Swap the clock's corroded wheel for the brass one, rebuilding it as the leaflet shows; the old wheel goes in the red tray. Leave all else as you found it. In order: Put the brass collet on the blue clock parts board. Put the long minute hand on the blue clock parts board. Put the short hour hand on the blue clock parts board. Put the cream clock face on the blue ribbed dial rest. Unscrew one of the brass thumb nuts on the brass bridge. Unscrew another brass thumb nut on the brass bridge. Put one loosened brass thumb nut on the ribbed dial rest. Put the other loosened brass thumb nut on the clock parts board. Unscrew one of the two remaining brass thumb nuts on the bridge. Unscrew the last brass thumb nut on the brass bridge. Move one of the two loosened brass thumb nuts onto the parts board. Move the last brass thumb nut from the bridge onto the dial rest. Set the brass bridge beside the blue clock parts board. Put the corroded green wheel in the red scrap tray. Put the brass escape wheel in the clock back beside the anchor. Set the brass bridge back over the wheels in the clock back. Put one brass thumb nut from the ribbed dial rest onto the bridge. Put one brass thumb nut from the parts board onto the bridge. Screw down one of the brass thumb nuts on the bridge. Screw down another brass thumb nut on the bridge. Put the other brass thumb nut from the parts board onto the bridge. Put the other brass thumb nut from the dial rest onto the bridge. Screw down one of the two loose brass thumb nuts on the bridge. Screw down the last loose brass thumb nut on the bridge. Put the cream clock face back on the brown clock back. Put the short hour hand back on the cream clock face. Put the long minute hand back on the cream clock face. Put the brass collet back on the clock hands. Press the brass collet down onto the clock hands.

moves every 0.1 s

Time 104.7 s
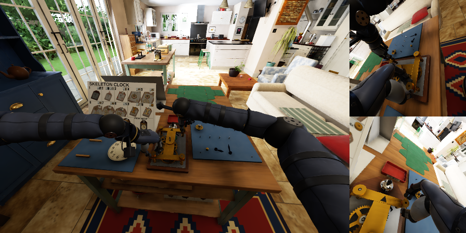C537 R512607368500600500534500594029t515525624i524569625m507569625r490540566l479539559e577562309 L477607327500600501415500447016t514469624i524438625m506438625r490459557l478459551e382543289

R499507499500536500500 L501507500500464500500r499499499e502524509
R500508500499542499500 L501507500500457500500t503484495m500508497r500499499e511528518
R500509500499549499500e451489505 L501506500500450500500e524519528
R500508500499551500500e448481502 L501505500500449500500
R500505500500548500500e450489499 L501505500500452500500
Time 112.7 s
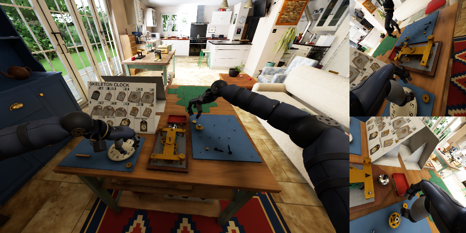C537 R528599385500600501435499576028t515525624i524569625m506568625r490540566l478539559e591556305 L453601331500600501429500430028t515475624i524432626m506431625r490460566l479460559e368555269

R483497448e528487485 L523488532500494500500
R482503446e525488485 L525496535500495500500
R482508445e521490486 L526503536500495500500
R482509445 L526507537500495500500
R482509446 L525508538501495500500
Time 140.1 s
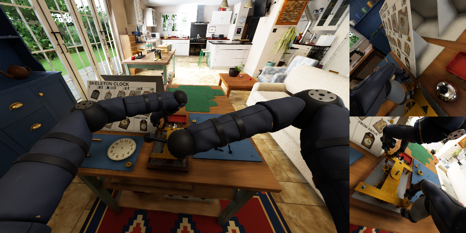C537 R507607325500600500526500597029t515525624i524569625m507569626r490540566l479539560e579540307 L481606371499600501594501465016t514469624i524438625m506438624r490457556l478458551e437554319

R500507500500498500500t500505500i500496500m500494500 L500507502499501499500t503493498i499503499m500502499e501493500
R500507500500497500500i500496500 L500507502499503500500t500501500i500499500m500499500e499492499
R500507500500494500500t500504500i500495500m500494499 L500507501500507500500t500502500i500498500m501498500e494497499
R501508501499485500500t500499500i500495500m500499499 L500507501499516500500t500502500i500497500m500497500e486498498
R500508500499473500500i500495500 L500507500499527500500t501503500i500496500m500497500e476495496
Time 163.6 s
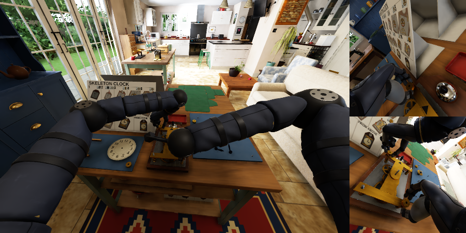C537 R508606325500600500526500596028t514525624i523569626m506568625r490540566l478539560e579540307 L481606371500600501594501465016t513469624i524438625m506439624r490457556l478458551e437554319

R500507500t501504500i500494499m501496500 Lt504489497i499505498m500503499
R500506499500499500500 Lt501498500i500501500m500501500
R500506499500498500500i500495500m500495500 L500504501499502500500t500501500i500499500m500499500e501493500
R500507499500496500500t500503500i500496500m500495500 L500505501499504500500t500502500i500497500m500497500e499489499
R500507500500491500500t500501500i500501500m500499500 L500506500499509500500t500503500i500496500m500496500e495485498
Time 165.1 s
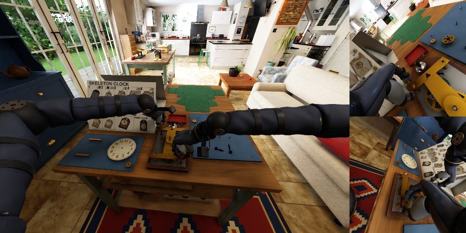C537 R508606325501600500409501542016t516531623i524563625m505562624r490540558l479540553e605540294 L481605371499600500479500402028t514475624i524432625m506432625r490459563l478460557e405548309

R500507501500465500500e498517506 L500508500500536499500r500500502l500500502e484505491
R500507501500463500500t499514496r500501499l500501499e495524509 L499508500500537499500
R500507500500462500500e489525512 L499508501499537499500r500501501l500500501
R500507500500462500500e483521514 L499507502499538499500r500501501
R499507500500462500500i498492497r500501499l500501499e478518515 L500507501500539500500e503524505
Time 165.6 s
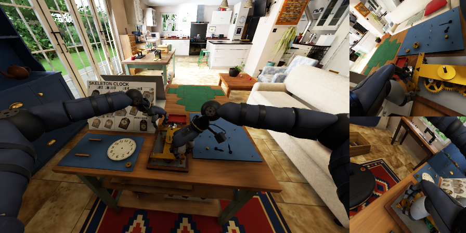C537 R508606325501600500405501470016t516532624i524563625m505562624r490541557l478541551e601551299 L480605371499600500418499443028t514475624i524431625m506431625r490460566l478460559e400553307

R499507500499461500500e474514516 L500507500500540500500e512535508
R499507500499457500500e466510518 L500508500500544500500e523540512
R499506500500450499500e458506519 L499509501500550500500
R499505500500448499500e454505518 L499509500499552500500
R499505500500451499500e456500514 L500507500500550500500
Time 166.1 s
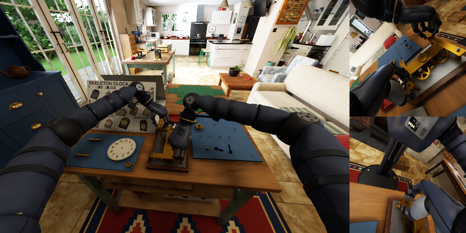C537 R508606325500600500459500409016t516531624i524563625m505562624r490542556l478542551e583557307 L480606371500600500403500525028t514475624i524431625m506431625r490460566l478460559e414567313

R499504500500462500500e466496509 L501506499500539500500
R500504499500480499500e481499505 L500507499500520501500
Re493500502
L499507500500501501500
R500508500 L500508500
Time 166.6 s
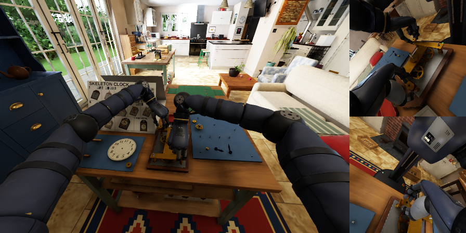C537 R508606325500600500484500401016t515531624i524562625m505562625r490542556l478542551e574557310 L480606371500600500414500550028t514475624i524431625m506431625r490460566l478460559e426565318

hold
R500506500 L500507499t501496500i500505500m500504500
R500504499 L500507499501499501500
R500500500 L500507500501498501500t500496500i500505500m501504500
R500496500 L500507500500496500500t500496500i500501500m501504500
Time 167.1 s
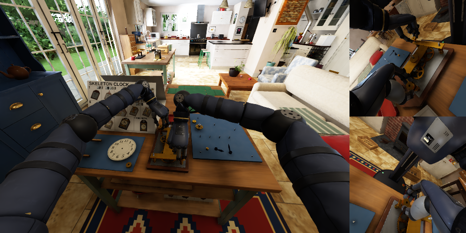C537 R508604325501600500484500401016t515531624i524562625m505562625r490542556l478542551e574556310 L481606371499600501413499549020t515471624i524435626m506435625r490460566l478460559e426565317

R500494500t499514495m501494498r499501500 L500507500500490500500m500504500
R500493500 L499508500500480500500t500501500i500502499m499500500
R502495503500505500500 L499508500500468500500t501494498i499506498m500502499r500500499
R506501508500518500500e515494496 L499507499501457500500t502487496i499509498m500505498r500500497l501500498
R510506512500528500500 L500507499501451499500t502482495i498510498m500508497
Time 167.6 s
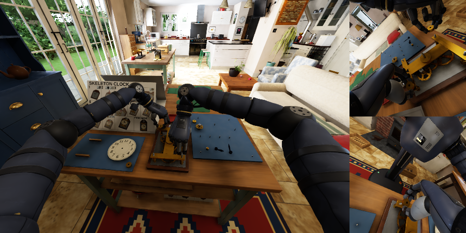C537 R510598327501600500467500406016t513531623i524562625m506563625r490543556l478542551e577553309 L481606371498600500400498496016t514469624i524437625m506437625r490460564l479460558e412566313

R512508514500532500500 L500506499501452499500i498510497r500500497l501499497
R512507514501533500500 L500506499501455499500t503483495i498511497m499508497r500500497e474489486
R512507515501533500500t502514496m500493497 L501507499501457499500l501500498e482485490
R512507515500533500500 L501507499500458499500m500507497r500500497l500500498
R512508515500533500500e528498486 L501507500500458499500i498510497l500500498e500494501
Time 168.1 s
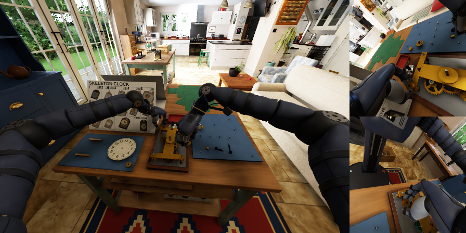C537 R516598335501600499419500442016t513531623i524562625m506563625r490543556l478542551e592553304 L481606371499600500434500425015t514469624i524437626m506439625r490460560l479460554e399561306

R513507516501534500500e528493485 L501507500500457500500e506497506
R514507516501536500500e528493483 L501507500500453500500r500499498l500499498
R514507517501539500500e526490482 L501507500500449500500
R515508519500543500500e525486480 L501507500500445501500
R517508520500546501500t503514495e523485480 L502507501500441501500t503482494r500499499l500499499
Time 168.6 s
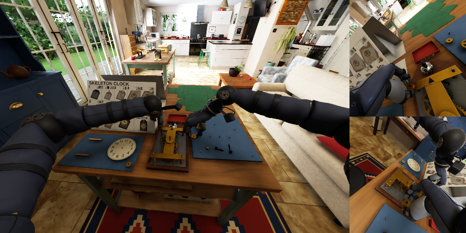C537 R522598344501600499400501502016t513531624i524562625m506563625r490543556l478542551e605547295 L481606371500600500508500400016t514469624i524437626m506439624r490459558l478459552e409559312

R517507520501546501500e517480482 L502506501500439501500
R516507519501544500500e509475486 L502506501500439501500e556494517
R513507517501536500500e502476491 L502506501500444501500t504482494i499509497r500499499e553481512
R509507513501528500500 L501505501500452501500e547476507
R506508507500516500500 L501504501500470501500e529482502
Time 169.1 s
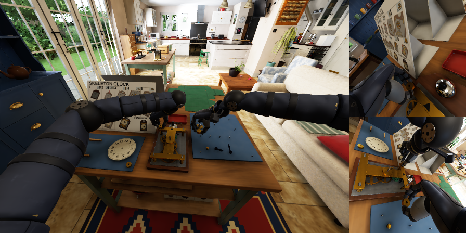C537 R530598353500600500428500569016t515531623i524562625m506562625r490543556l478542551e610537289 L481605371499600501592501461016t513469624i524438626m506439624r490458556l478458551e434554319

R502507503500506500500 L501505501500488500500
L500506501499497500500
hold
R499508500
hold
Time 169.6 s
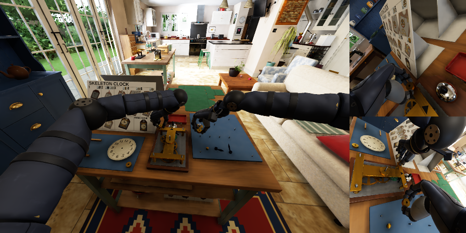C537 R530598353500600500429500571016t515531623i524562625m506562625r490543556l478542551e609536289 L481605371499600500594501465016t514469624i524438626m506439624r490458556l478458551e438552319

R500514500 L500505501
R500520500 L500503501t505482494i498510497r499499499e501492499
R500526500 L500500501e502488499
R500529500 L500497500500500500500e502487499
R500530500 L495494499500503500500e496483498
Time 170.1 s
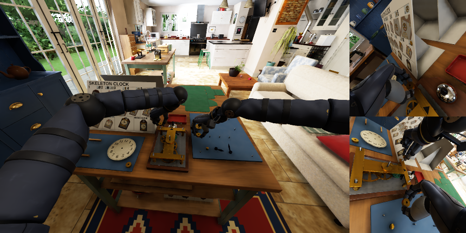C537 R530605353500600500429500571016t515531623i524562625m506562625r490543556l478542551e609538290 L481602371499600501594501465015t516469624i524437626m506439624r489457556l478458551e438548319

R500531500 L489493497499507500500e485480495
R500528500 L476496494499515500500m500505498e465481491
R500526499 L464503491499524500500e445487486
R500523499 L454509490499531500500e432493479
R499521500 L453513490499535499500e429503473
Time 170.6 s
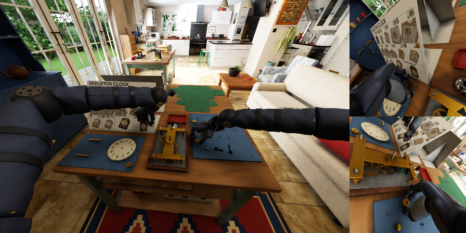C537 R530617353500600500429500571016t515531623i524562625m506562625r490543556l478542551e608543292 L466599368499600500577501436015t516469624i524437626m507439624r489457556l478458551e416540313

R500518500 L460524491499536500500t501483494e434514470
R500515500 L470536493500537500500e446520471
R500514500 L482545495500534500500e459520475
R500513500 L490547497500530500500e473519482
L495541499500523500500
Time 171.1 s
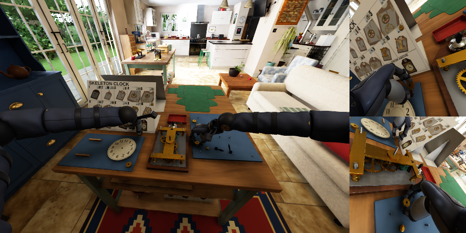C537 R530621353500600500429500571016t515531623i524562625m506562625r490543556l478542551e608545293 L452616365499600500519500402015t516469624i524437626m507439624r489457556l478458551e391549299

R501508500 L497532500500516500500
L498522500500508499500
L499516500
L500511500500500500500
hold
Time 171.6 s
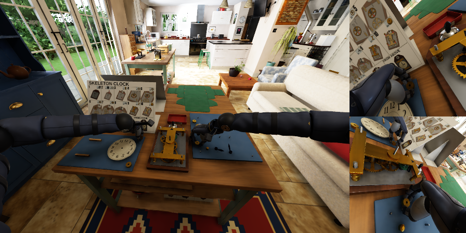C537 R530621353500600500429500571016t515531623i524562625m506562625r490543556l478542551e608545293 L451622365499600500508500400015t516469624i524437626m507439624r489457556l478458551e388553297

Lt500483495i499511496
hold
hold
hold
hold
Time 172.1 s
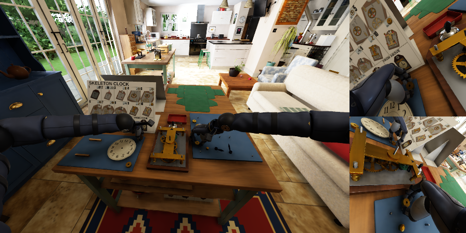C537 R530621353500600500429500571016t515531623i524562625m506562625r490543556l478542551e608545293 L451622365499600500509500400015t514469624i525438625m507439624r489457556l478458551e388553297

R500506499
hold
Lt503482494m499505498
hold
hold
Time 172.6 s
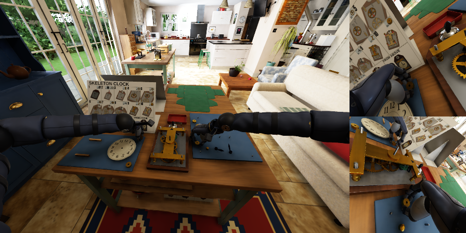C537 R530621353500600500429500571016t515531623i524562625m506562625r490543556l478542551e608545293 L451622365499600500509500400015t514469624i525438625m506438625r489457556l478458551e388553297

Rt501507498i499495498m500496498 Lt502490497i499506498m500503499
Rt500501500i500499500m500499500 Lt500499500i500501500m501500500
Rt500499500i500501500m500502500 Lt500502500i500499500m500499500
Rt500498500i500503500m500503500 Lt500503500i500498500m500498500
Rt500497500i500504500m500504500 L501507499t500503500i500497500m500497500
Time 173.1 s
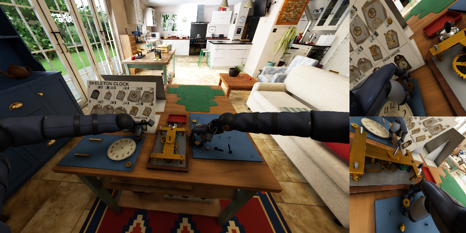C537 R530621353500600500429500571021t515528624i524565625m506565625r490543556l478542551e608545293 L451622365499600500509500400021t514472624i525435626m506436625r489457556l478458551e388553298

Rt500495500i500506500m500506500r500499502l500499501 Lt500506500i500493500m500493500r500501502l500501501
Rl500499503 Lt501505500i499494500r500502504l500502503
Rt500496500m500504500r500498506l501498506 L500507500t501504500r501503505l501502505
Rt500498501r500499504 Lm500498500r500501506l501500504
Ri500501501l500500502 Ll500499503
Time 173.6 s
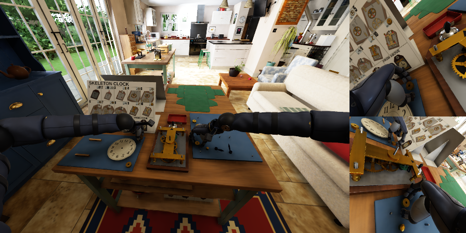C537 R530621353500600500429500571033t515523624i524570625m506571625r490541562l478539556e608545293 L452622364499600500509500400033t515477624i524429626m506429625r490460562l478459556e388553298

Rr500500502l500500502 Lr500499503l500500502
Lr500500502
R500505500r500500502 L500505500r500500502
R500502500r500500502l501500502 L500501500l501501501
R500498500r500500502 L500498500r500500501
R500495499 L500495500
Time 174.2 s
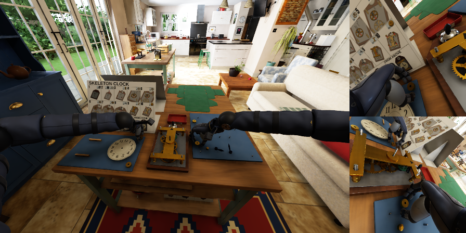C537 R530619353500600500429500571033t515523625i524571626m506571625r490541565l479539559e608544292 L452620365499600500509500400033t515478624i524429626m506429625r490459565l478460558e388552297

R499491500500503500500 L502489497500501500500l500500501
R497486502500509500500r500499501 L505480493500502500500e498486496
R493481504500516500500 L511473486500503500500e499483496
R489477506500522499500 L518472478500505500500e501483497
R485478509500525499500 L524477471500505500500e503485499
